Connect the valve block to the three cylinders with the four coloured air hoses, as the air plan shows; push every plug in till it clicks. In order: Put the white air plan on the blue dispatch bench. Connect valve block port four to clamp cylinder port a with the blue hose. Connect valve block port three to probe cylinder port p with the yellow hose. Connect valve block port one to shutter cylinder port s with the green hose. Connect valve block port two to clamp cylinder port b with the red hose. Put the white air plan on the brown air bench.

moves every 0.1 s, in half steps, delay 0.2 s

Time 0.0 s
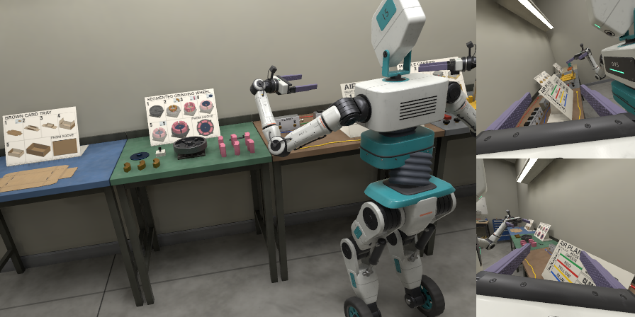C523 R711595698411508544545509589128e768662648 L576596687592507538537519409128e531647615

hold
R500494500 L500494500
R500480500e502480500 L500480500e500480500
R500464500e498464500 L500464500e500464500
R500458498e498458500 L500458500e500456498
R500462500e498462500 L500462500e500460498
R500470500e497470497 L500470500e502470498
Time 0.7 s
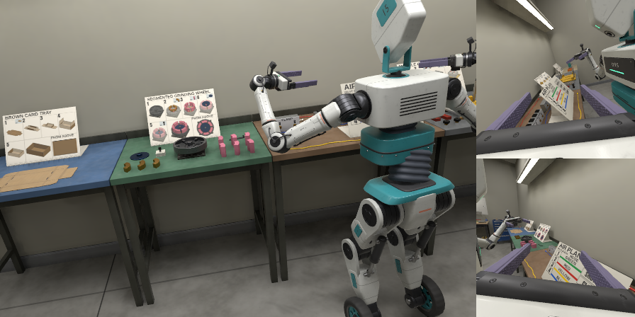C523 R711589698411508544545509589128e768657648 L576590687592507538537519409128e531643615

R500486500 L500486500
hold
hold
hold
hold
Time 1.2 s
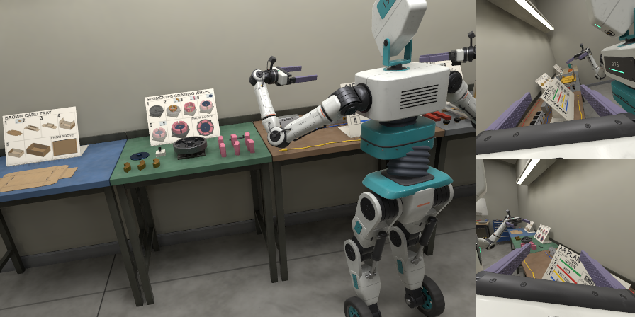C523 R711584698411508544545510589128e767651648 L576585687592507538537519409128e532637615

B500500501
B500500508
B500500520
R498500500 L498500500 B500500535
B500500548
R498500501 L499500498 B500500559
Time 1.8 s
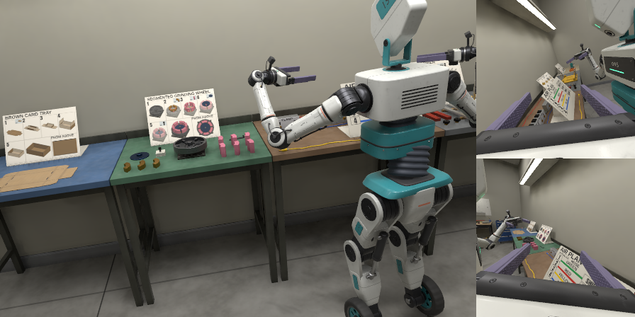C523 R707584700409508540541509591128e766651651 L573585683590507542540519410128e531637611

L499500497 B500500566
B500500571
B500500572
B500500569
B500500564
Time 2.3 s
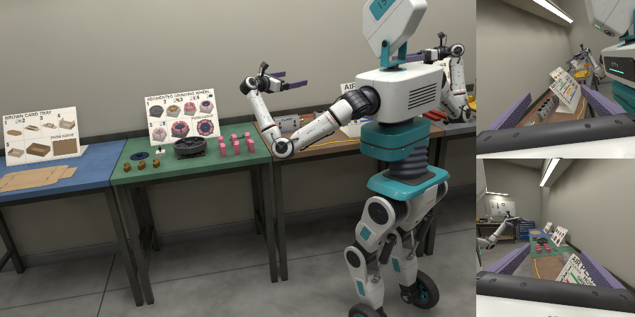C523 R682584709402508517518509598128e753651674 L556585660577507563561519423128e533637582

B500500556
B500500545
B500500532
B500500518
R503500500 L500500503 B499500503
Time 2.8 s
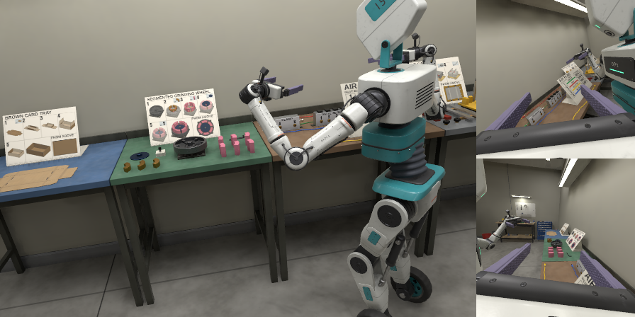C523 R659584711400508496497509599128e734651694 L546585637562507578576519438128e541637554

L502500504 B494500490
B487500477
B480501465
R504498498 B474501455
R503500500 B469501446
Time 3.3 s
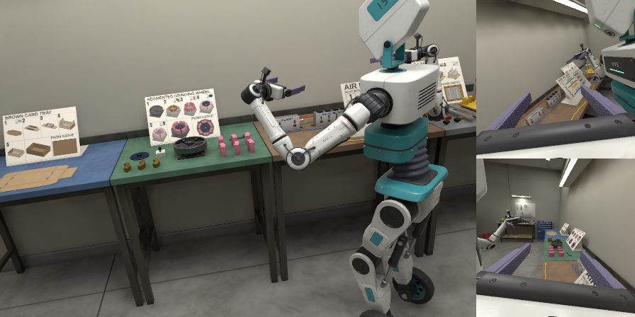C523 R665584709400508499499510600128e736651692 L550585638565507576574519435128e543637552

R503500500 L502498501 B464502437
B461503431
B458503427
R501500498 L498500499500500500500 B457503425
L500500500 B458503425
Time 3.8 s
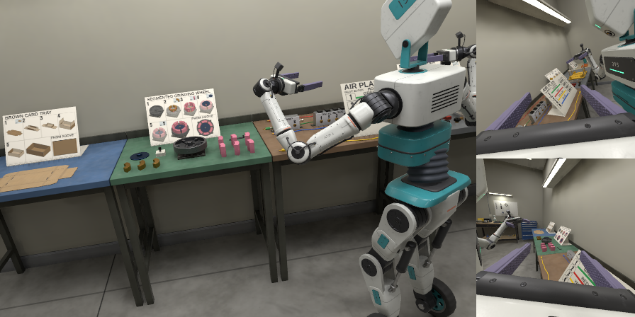C523 R702584690403508522522509597128e765651660 L573585648580507559557519420128e546637566

B459503427
B461502432
B465502438
R498500502 B470502446
L498502502 B475501455
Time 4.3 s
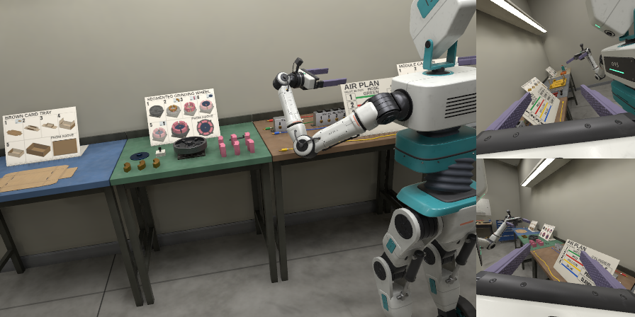C523 R739584657412508548548509587128e791651610 L604585652594507534533519407128e555637581

B481501466
L498500500 B487500478
B494500490
R496500504 L496502502 B504500498
L498502502 B515500500
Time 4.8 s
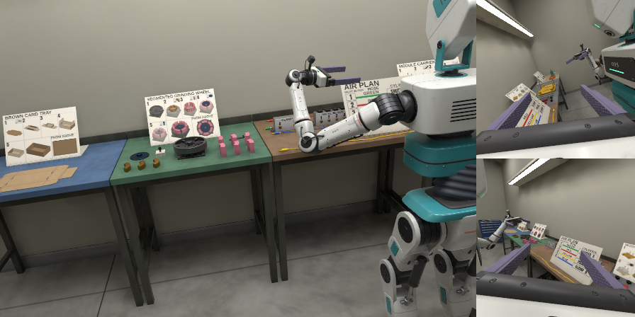C523 R753584637420508559560509580128e799651580 L618585650597507522520519404128e561637587

B527500500
B538500500
B547500500
B554500500
B560500500
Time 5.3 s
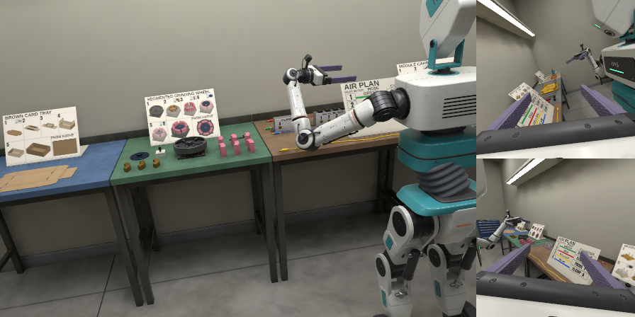C523 R751584651420508559560509580128e798651590 L616585663597507522520519404128e560637598

B563500499
B564500499
B562500500
B558500500
B552500500
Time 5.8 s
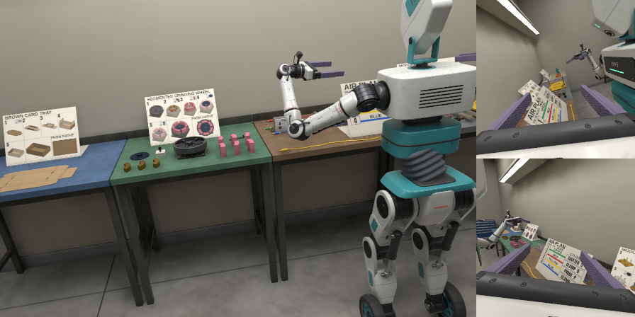C523 R746584685420508559560509580128e793651622 L612585698597507521520519404128e555637631

B544500500
B535500500
B524500500
B512500500
hold
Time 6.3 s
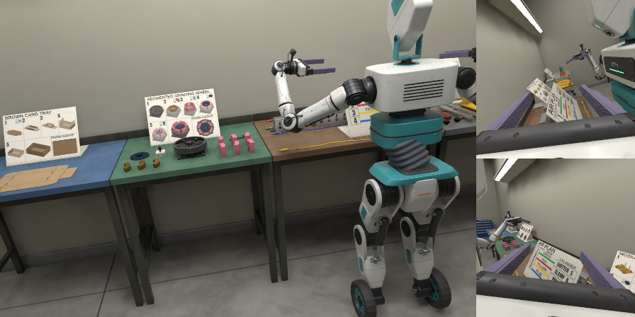C523 R743584710420508559560510580128e790651649 L608585722597507521520519404128e552637658

hold
hold
hold
hold
hold
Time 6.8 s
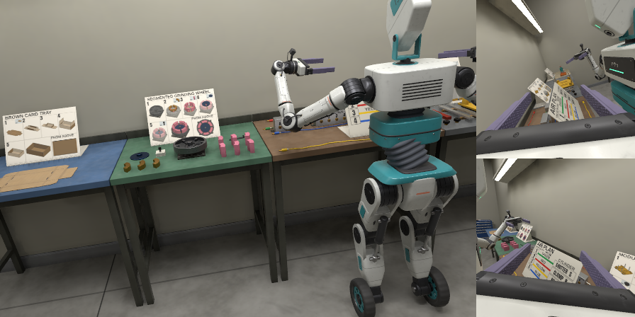C523 R743584711420508559560509580128e789651652 L608585724597507521520519404128e551637661

hold
R500502504498498500500 L498504504498496500500
R500506508498496500500 L494508510496490502491
R501512516496492500500 L487514517492482504500
R501516524494488500500 L483522525488476506484
R501520532492484498500 L479526531484470505500
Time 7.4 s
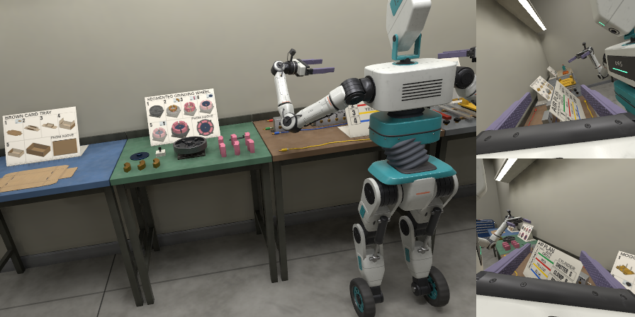C523 R743585712418509557558510581128e790651652 L607586725596509526525517405128e551637659

R500526538490482498500 L477526531484468505485
R502528540488480498500 L477526531484470505500
R502528540488480498500 L475526531484470507493
R502528540488480498500 L475528531484468507500
R502528540490482498500 L475528529486468505493
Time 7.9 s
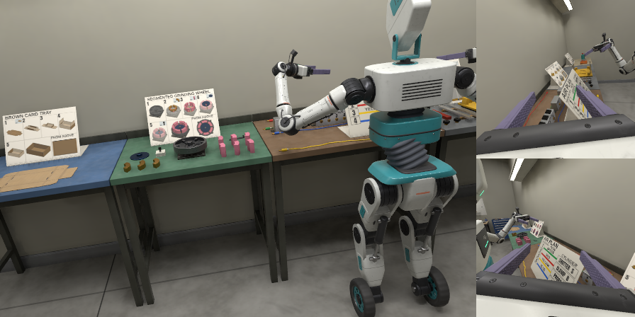C523 R743592722410515541543517589128e793646655 L601593734585519550550505413099e546636650

R502528542490482498500 L475528529486468505500
R502526542488480500500 L475526529484470505493
R502526540488480498500 L475528527484470507500
R502528540488482498500 L473528527484468507493
R502528540490482498500 L473528527484468505500
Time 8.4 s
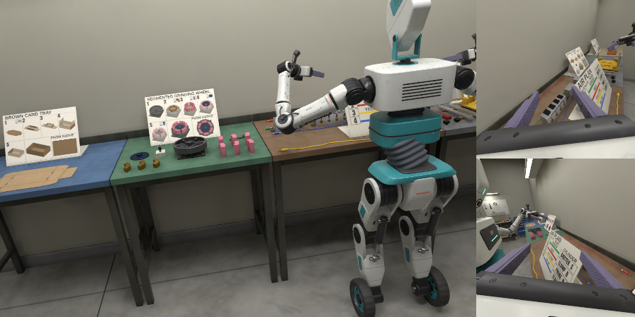C523 R744599733404519520524527593128e799636662 L594601742565533568573497432084e542630642

R504528542490482498500 L475528527484468505492
R506528542488482498500 L473528527486468507500e490468502
R506528540488482498500 L473528525486470507493
R504528542490482498500 L473528525484470505500
R500526540490482498500 L473526523484470505493
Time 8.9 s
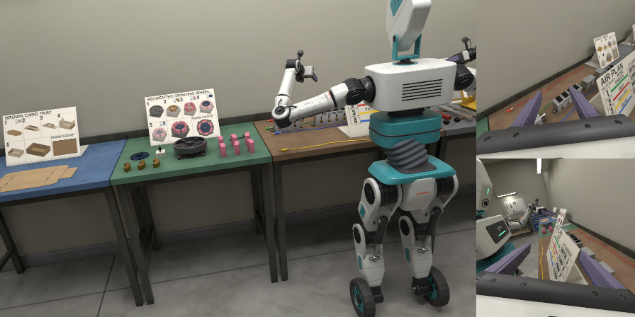C523 R745607744403522499507536593128e800623675 L587609749540547579590494458063e538621639

R499520530490484498500e466478561 L479520517488476504500
R497516520494490498500e485472535 L484514511492482504500
R495512514496492498500e495464524 L488512510494486504500
R497512514496492498500e499452520 L490512510494486504500
R499520516496494498469e499452516 L485518513490482504493
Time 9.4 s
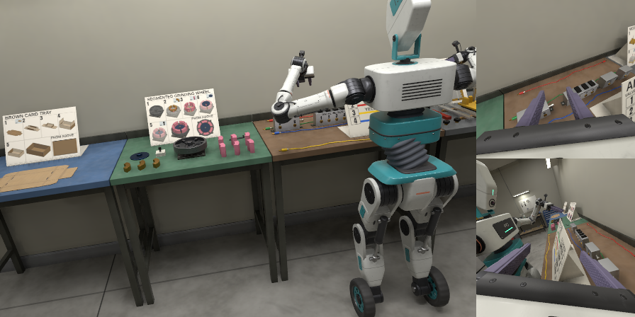C523 R745613752404523482494544590128e791619694 L581614754519558579598494480055e539618646

R491536514496494500500e493468514 L477522517488476504500
R482546507496496500460e496490508 L475524521486472505493
R476550501498498498460e500512494 L475526521486470505500
R478544495500500498460 L479520515488474506500
R484528495500500500460 L486512507492482504500
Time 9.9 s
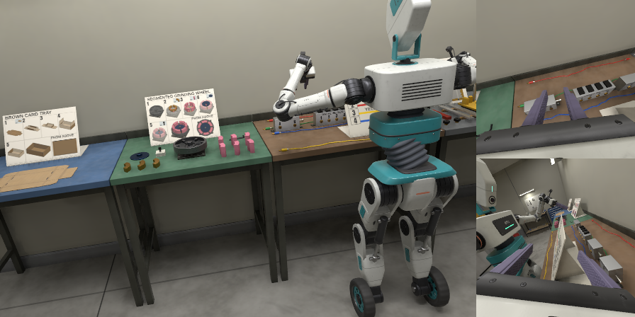C523 R742621755406522476488547588105e789610698 L575620759501567574600497502041e542619656

R490514498500500500462 L492506504496490502500
hold
L500502500500500502503
hold
hold
